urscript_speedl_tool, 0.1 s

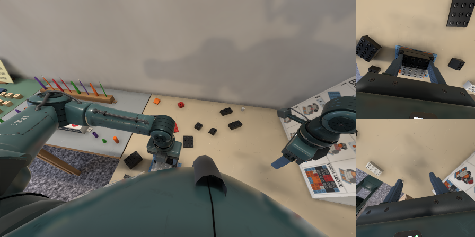R 339 411 182, 0 100 1, 77 -1 63, 70. L -50 509 216, -4 100 0, 97 4 -22, 63. Base. Head 10 50. Camera 562, 0 76 65, 100 0 0

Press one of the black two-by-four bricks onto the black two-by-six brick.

speedl(in_tool([0.000, 0.000, 0.000, 0.00, 0.00, 0.00]), a=5) # right
rq_move(93) # right
speedl(in_tool([0.001, -0.004, 0.006, -0.39, -0.02, -0.04]), a=5) # left
rq_move(133) # left
set_base([0.000, 0.000, 0.00])
set_head([0.00, 0.00])
